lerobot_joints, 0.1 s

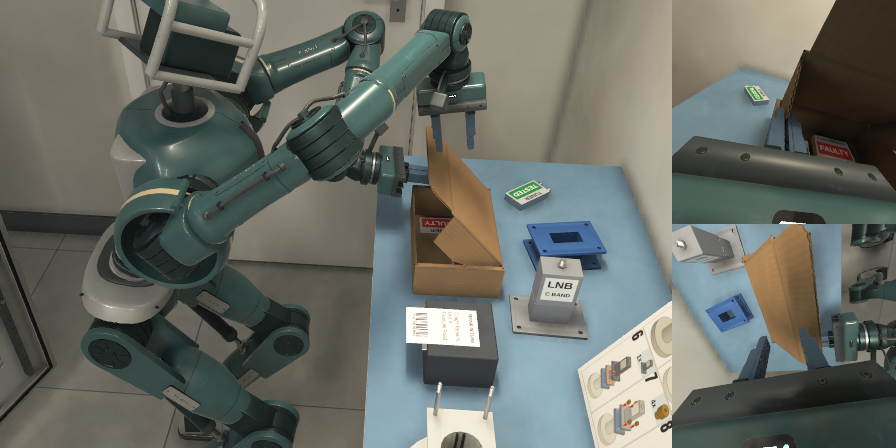R joints 131 4 -105 64 -57 92 -32, 493 16 248, 17 1 -99, -99 1 -17, 42. L joints 107 29 -122 135 9 -100 122, 483 109 104, 99 5 -14, 5 -100 5, 2. Torso joints 243. Base. Camera 359 -1038 935, -5 76 -64, 100 7 1
{"right_j1.pos": 130.6, "right_j2.pos": 3.6, "right_j3.pos": -105.0, "right_j4.pos": 64.1, "right_j5.pos": -56.7, "right_j6.pos": 92.3, "right_j7.pos": -32.2, "right_grip.pos": 38, "left_j1.pos": 107.3, "left_j2.pos": 28.6, "left_j3.pos": -121.9, "left_j4.pos": 135.1, "left_j5.pos": 9.1, "left_j6.pos": -100.5, "left_j7.pos": 122.4, "left_grip.pos": 2, "t1.pos": 243.2, "forward.pos": 0.0, "left.pos": 0.0, "turn_left.pos": 0.0}

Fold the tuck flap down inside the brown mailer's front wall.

{"right_j1.pos": 130.2, "right_j2.pos": 3.2, "right_j3.pos": -105.2, "right_j4.pos": 65.0, "right_j5.pos": -57.1, "right_j6.pos": 91.6, "right_j7.pos": -32.0, "right_grip.pos": 38, "left_j1.pos": 107.2, "left_j2.pos": 28.6, "left_j3.pos": -121.7, "left_j4.pos": 134.6, "left_j5.pos": 10.0, "left_j6.pos": -100.5, "left_j7.pos": 122.3, "left_grip.pos": 3, "t1.pos": 243.0, "forward.pos": -0.2, "left.pos": 0.2, "turn_left.pos": 0.0}
